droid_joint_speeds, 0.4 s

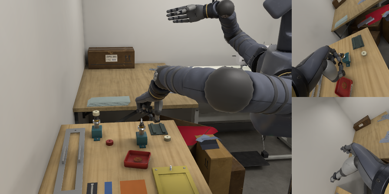R joints 120 72 -68 137 -126 97 -28, 461 -291 462, 91 37 -17, 37 -93 -4, 96, tips 15 -12 123, 21 106 124, 4 106 125, -13 107 122, -28 104 102. L joints 114 50 -114 118 91 -40 16, 488 102 118, 3 -4 -100, -60 80 -5, 5, tips 18 -32 107, 19 -59 108, 6 -44 67, -10 -41 59, -22 -40 54. Torso joints 626. Base. Camera 345 1055 545, 16 -93 -33, -98 -17 1

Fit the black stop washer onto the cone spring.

[0.01, -0.01, 0.01, 0.01, 0.01, 0.02, 0.00, 0.00, 0.000, 0.000, 0.000, 0.000, 0.000, 0.000, 0.000, 0.000, 0.000, 0.000, 0.000, 0.000, 0.000, 0.000, 0.000, -0.09, -0.45, 0.00, -0.37, -0.13, 0.08, 0.33, 0.99, 0.000, 0.000, 0.000, 0.000, 0.000, 0.000, 0.000, 0.000, 0.000, 0.000, 0.000, 0.000, 0.000, 0.000, 0.000, -0.001, 0.000, 0.000, 0.000]
